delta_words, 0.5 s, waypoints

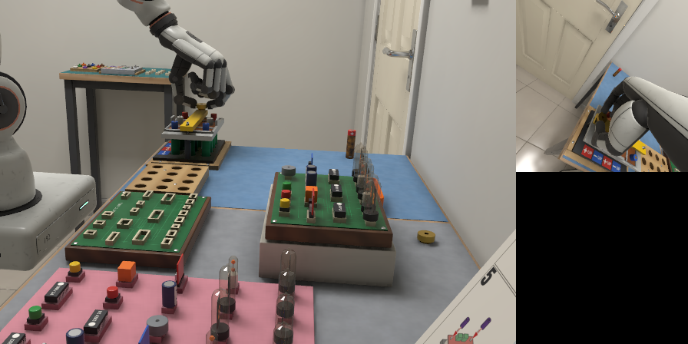R -122 249 1234, 0 100 0, 100 0 -7, 8, tips 24 45 155, 25 87 157, 9 62 104, -14 57 92, -30 56 84. Base. Camera 338, 1 31 95, 100 -4 0

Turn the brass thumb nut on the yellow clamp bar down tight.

R left 2 away 2 cw 59 close 8t501510496i501491496m500500491r500501492l500502493 B500500500
